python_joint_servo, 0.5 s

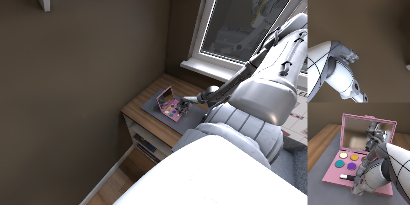R joints -7 107 -64 121 76 23 31, 314 -512 833, 1 47 -88, 100 -2 0, 0, tips 18 41 122, 20 60 124, 7 48 72, -11 45 64. L joints -2 69 55 141 -120 89 -52, 451 425 1299, 89 -39 -23, -35 -92 18, 104, tips 9 10 133, 25 -112 135, 6 -113 135, -11 -113 131. Torso joints 755. Base. Head -44 48. Camera 108 -55 1452, 48 -46 -75, -69 -72 0
right.servo_j([-0.121, 1.866, -1.112, 2.108, 1.321, 0.409, 0.543])
right.gripper.move(0.000)
right.move_thumb(0.018, 0.041, 0.122)
right.move_index(0.020, 0.060, 0.124)
right.move_middle(0.007, 0.048, 0.072)
right.move_ring(-0.011, 0.045, 0.064)
left.servo_j([-0.032, 1.198, 0.966, 2.456, -2.101, 1.561, -0.909])
left.gripper.move(0.104)
left.move_thumb(0.009, 0.010, 0.133)
left.move_index(0.025, -0.112, 0.135)
left.move_middle(0.006, -0.113, 0.135)
left.move_ring(-0.011, -0.113, 0.131)
torso.move(0.755)
base.move(0.000, 0.000, 0.000)
head.move(-0.766, 0.843)

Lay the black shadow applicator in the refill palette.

right.servo_j([-0.120, 1.850, -1.111, 2.100, 1.330, 0.401, 0.529])
right.move_thumb(0.018, 0.044, 0.121)
right.move_index(0.020, 0.057, 0.122)
right.move_middle(0.007, 0.048, 0.071)
right.move_ring(-0.011, 0.045, 0.063)
head.move(-0.765, 0.843)
